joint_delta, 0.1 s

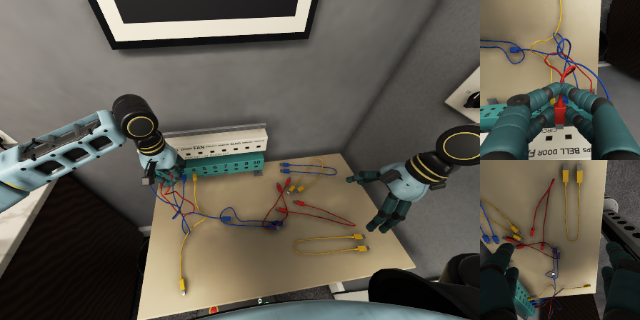R joints 61 119 -70 135 110 -70 -156, 282 -372 1021, 5 26 -96, -98 19 0, 112, tips 18 -66 131, 19 66 131, -19 66 131, -19 -66 131. L joints 77 42 -77 109 80 -95 -33, 452 134 1012, 4 -1 -100, 14 99 -1, 0, tips 18 5 131, 19 -4 131, -19 -13 130, -19 13 130. Torso joints 754. Base. Camera 128 -14 1449, 63 -11 -77, -17 -99 0

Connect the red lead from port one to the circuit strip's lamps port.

R500499500500499500501500t500500500i500500500m500500500r500500500 L499548515470506498483501t500473482i500538469m500538474r500462474 B500500500
